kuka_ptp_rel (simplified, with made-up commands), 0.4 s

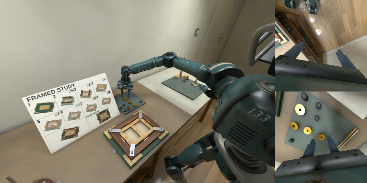R joints 92 57 -111 66 -82 72 -77, 518 -467 856, 0 -1 -100, 100 -10 0, 40. L joints -19 123 29 124 119 -78 44, 349 290 1057, 0 0 -100, 0 100 0, 110. Torso joints 381. Base. Camera 482 296 1432, -6 -82 -57, -100 3 6

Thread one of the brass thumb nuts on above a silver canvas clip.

R: PTP_REL {A1 -0.41, A2 -0.35, A3 0.11, A4 -0.71, A5 0.36, A6 -0.04, A7 -0.91}
